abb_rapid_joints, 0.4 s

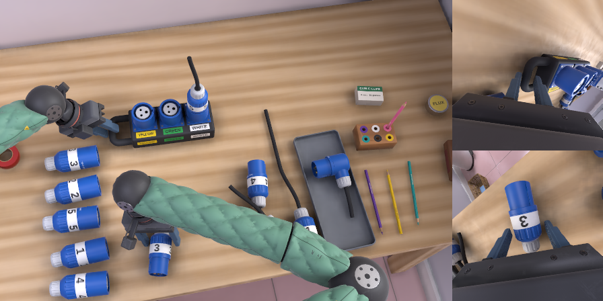R joints 64 71 -71 127 90 -109 78, 525 -398 28, -33 -15 -93, 32 91 -26, 68. L joints 86 2 -95 68 -71 54 51, 838 -342 39, -7 -57 -82, -10 -81 57, 26. Torso joints 564. Camera 178 -380 1346, 37 -16 -92, -29 -95 5
T_ROB_R: MoveAbsJ [64.0,71.3,-71.0,126.7,90.2,-108.6,77.5], vmax, fine, tool0;
T_ROB_R: g_MoveTo 67.9;
T_ROB_L: MoveAbsJ [86.2,1.6,-95.1,67.6,-70.8,54.2,51.4], vmax, fine, tool0;
T_ROB_L: g_MoveTo 26.2;
Set_torso [564.4];

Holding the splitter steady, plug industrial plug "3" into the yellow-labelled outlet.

T_ROB_R: MoveAbsJ [64.0,71.3,-71.0,126.7,90.2,-108.6,77.6], vmax, fine, tool0;
T_ROB_L: MoveAbsJ [85.6,0.8,-95.4,66.9,-71.2,53.7,51.3], vmax, fine, tool0;
